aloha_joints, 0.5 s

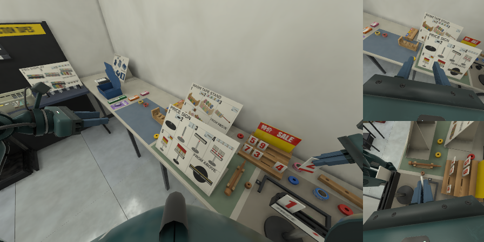R joints -30 60 49 100 105 -98 109, 318 -470 1078, 26 58 -78, 92 -40 0, 3. L joints 9 45 16 128 -105 75 -12, 456 270 1178, 69 -54 -48, -62 -79 0, 50. Torso joints 509. Base. Camera 114 -3 1446, 76 -3 -65, -4 -100 0
[0.160, 0.778, 0.287, 2.228, -1.825, 1.306, -0.201, 0.45, -0.524, 1.042, 0.860, 1.748, 1.828, -1.708, 1.905, 0.03, 0.509, 0.000, 0.000, 0.000]

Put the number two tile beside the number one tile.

[0.160, 0.778, 0.287, 2.228, -1.826, 1.306, -0.201, 0.45, -0.531, 1.028, 0.877, 1.752, 1.832, -1.731, 1.889, 0.00, 0.509, 0.000, 0.000, 0.000]
